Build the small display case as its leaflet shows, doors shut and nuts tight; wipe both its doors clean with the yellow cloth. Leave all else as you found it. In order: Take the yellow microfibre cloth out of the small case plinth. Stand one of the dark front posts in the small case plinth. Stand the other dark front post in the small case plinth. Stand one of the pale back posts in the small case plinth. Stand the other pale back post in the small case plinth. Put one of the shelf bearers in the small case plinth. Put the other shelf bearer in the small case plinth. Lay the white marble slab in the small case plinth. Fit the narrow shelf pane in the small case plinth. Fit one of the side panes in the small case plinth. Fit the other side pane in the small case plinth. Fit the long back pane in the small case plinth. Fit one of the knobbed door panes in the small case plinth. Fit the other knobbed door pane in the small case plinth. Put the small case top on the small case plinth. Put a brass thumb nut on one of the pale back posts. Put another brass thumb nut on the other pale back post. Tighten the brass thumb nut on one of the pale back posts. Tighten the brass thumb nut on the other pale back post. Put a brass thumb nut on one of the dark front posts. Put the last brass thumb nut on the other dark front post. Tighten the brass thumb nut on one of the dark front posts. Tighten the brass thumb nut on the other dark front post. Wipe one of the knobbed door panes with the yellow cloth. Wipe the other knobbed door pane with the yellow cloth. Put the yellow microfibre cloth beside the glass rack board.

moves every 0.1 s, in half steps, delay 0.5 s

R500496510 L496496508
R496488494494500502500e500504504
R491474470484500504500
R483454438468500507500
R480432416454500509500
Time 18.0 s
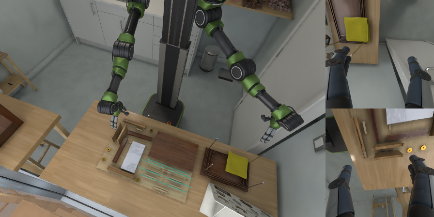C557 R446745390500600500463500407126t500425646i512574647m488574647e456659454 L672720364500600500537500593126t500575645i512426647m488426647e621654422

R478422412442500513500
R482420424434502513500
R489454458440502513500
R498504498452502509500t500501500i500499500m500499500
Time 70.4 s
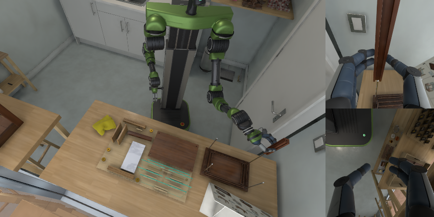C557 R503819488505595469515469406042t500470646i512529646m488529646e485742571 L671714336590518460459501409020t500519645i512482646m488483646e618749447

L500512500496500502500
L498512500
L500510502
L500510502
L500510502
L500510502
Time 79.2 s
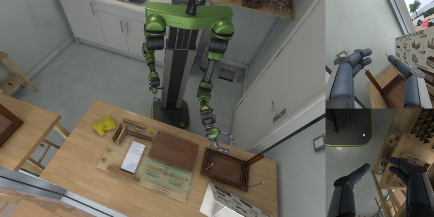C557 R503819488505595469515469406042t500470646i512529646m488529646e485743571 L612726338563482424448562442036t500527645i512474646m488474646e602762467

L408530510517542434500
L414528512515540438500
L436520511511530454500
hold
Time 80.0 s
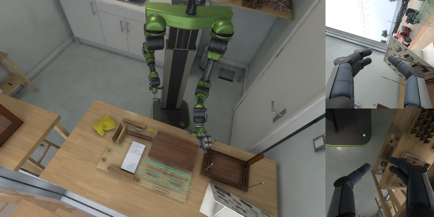C557 R503819488505595469515469406042t500470646i512529646m488529646e485743571 L580735339509478403493597477036t500527645i512474646m488474646e599764473

hold
hold
L502498502
hold
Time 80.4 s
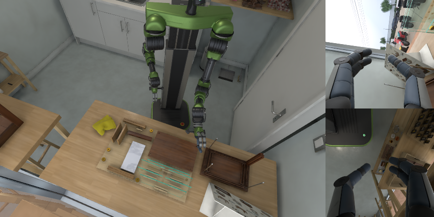C557 R503819488505595469515469406042t500470646i512529646m488529646e485743571 L575737339499480402502598480036t500527645i512474646m488474646e599764473

hold
L476510509502516480500
L448520515505530460500
L424530522507542444500
L415532524507546440500
L411534528507548438500
L413534530505550438500
L413534534503552440500
L415532538501552440500
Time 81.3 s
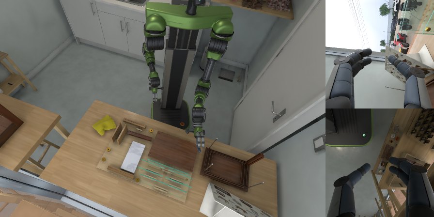C557 R503819488505595469515469406042t500470646i512529646m488529646e485743571 L572738340491482402509598481036t500527645i512474646m488474646e599764474

L415532542501554442500
L417532544499554442500
L419530546497556444500
L421530550495558446500
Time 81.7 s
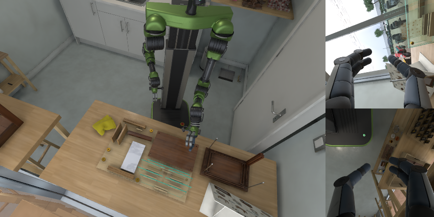C557 R503819488505595469515469406042t500470646i512529646m488529646e485743571 L557744344462494408537591480036t500527645i512474646m488474646e598764474

L423528554493558446500
L427528556491560448500
L429526559489560450500
L431526561489562452500
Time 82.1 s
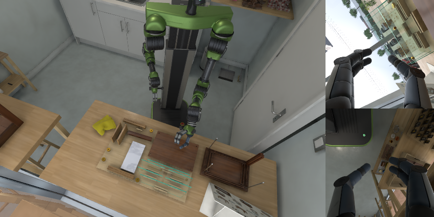C557 R503819488505595469515469406042t500470646i512529646m488529646e485743571 L543750350438512423556576467036t500527645i512474646m488474646e596764473

L433526563487562452500
L433526565487564454500
L437524565485564456500
L437522567483564456500
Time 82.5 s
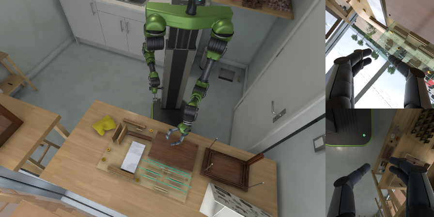C557 R503819488505595469515469406042t500470646i512529646m488529646e485743571 L529755358423532445562556445036t500527645i512474646m488474646e594762471

L439524567481564458500
L439522569481566460500
L439524571481566462500
L436524575481568466500
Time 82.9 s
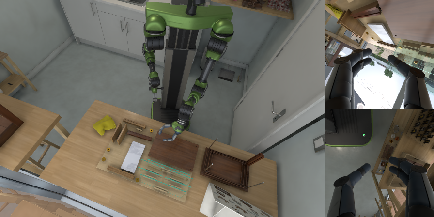C557 R503819488505595469515469406042t500470646i512529646m488529646e485743571 L518760368419551470552536422036t500527645i512474646m488474646e590761469

L432524579479568468500
L430528583479568472500
L432534581481562476500
L436544573484554482500
